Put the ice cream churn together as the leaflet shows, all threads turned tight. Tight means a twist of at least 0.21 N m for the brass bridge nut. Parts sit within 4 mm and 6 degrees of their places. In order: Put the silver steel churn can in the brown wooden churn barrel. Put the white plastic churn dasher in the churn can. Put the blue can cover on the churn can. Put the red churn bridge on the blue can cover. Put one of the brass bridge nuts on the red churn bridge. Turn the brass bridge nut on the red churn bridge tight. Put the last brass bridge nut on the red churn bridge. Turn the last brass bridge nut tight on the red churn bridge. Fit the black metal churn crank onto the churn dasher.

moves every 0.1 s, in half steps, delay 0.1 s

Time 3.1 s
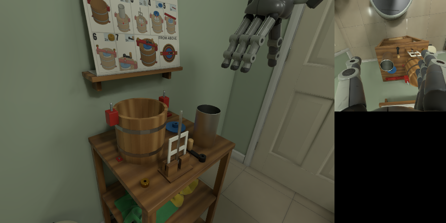C525 R563512371500600500415500448152t500408676i530590678m500590678r470590678e606378310

hold
B504500500
B514500500
B528500501
B541500501
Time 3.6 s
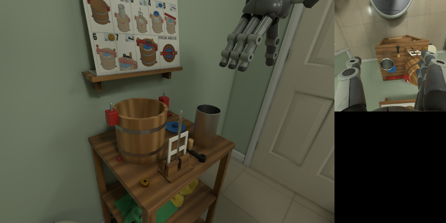C525 R561512374500600500415500448152t500408676i530590678m500590678r470590678e604377313

B550500501
B556500501
B559500501
B559500501
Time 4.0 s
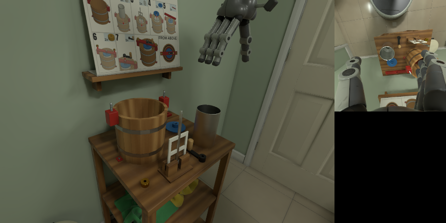C525 R549512394500600500415500447152t500408676i530590678m500590678r470590678e593377330

B555500501
B548500501
B537500501
B524500500
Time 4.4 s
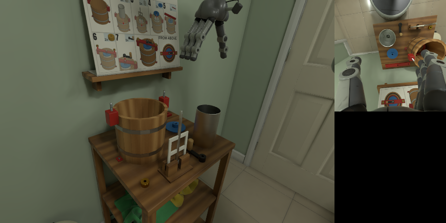C525 R536512413500600500415500447152t500408676i530590678m500590678r470590678e580378351

B511500500
hold
hold
hold
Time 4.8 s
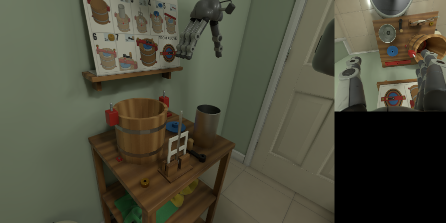C525 R534512417500600500415500447152t500408676i530590678m500590678r470590678e577378356

hold
hold
hold
R506514495500486500500t500507500i500493500m500493500r500493500
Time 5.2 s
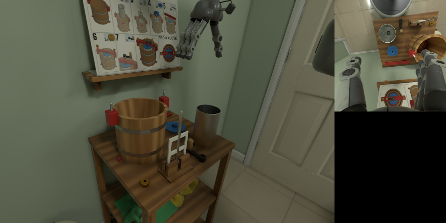C525 R534512417500600500415500447152t500408676i530590678m500590678r470590678e577378356

R511534491500470500500t500512500i500488500m500488500r500488500
R517552486500454500500t500511500i500489500m500489500r500489500
R522566482498440500500t500509499i500490499m500490499r500490499
R528582477498426500500t500507499i500491499m500491499r500491499
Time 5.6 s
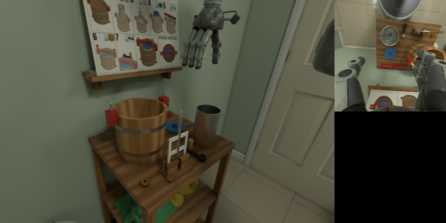C525 R537521414500600500433500426135t500419677i530577679m500577679r470577679e577379359

R532592473500416502500t500506500i500496500m500496500r500496500
R532594473500418502500t500501500
R530590475498424502500t500502501i500496501m500496501r500496501
R522580482498440502500t500500499i500498500m500498500r500498500
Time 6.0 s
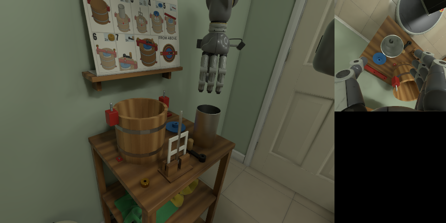C525 R544541409500600499488499401124t500424676i530572678m500572678r470572678e578386371

R515568487500458500500t500502500i500499500m500499500r500499500
R509550491502478500500t500510501i500496500m500496500r500496500
R504534496502492500500t500503500i500500499m500500499r500500499
R502516500t500504500i500498500m500498500r500498500
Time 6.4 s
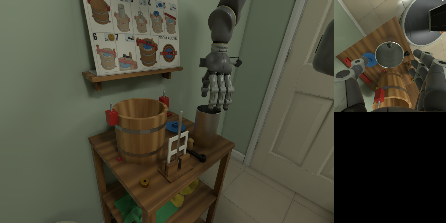C525 R547555406501600498516498401115t500429677i530568678m500568678r470568678e576394381

R502506500t500498499i500502500m500502500r500502500
R500500500
hold
hold
